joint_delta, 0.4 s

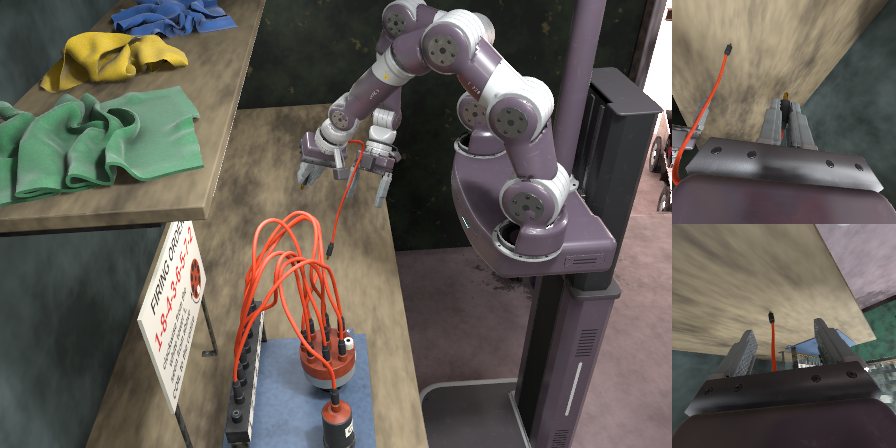R joints 37 20 49 108 -97 -35 6, 350 -249 961, 33 46 -82, -82 58 -1, 80. L joints -33 17 22 97 4 11 -52, 488 -90 1136, 46 -31 -83, 89 21 41, 14. Torso joints 814. Base. Camera 416 1068 1831, 1 -81 -58, -100 3 -6

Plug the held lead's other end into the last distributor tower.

R484571500418469461448480 L500501500499503501498487 B500500500
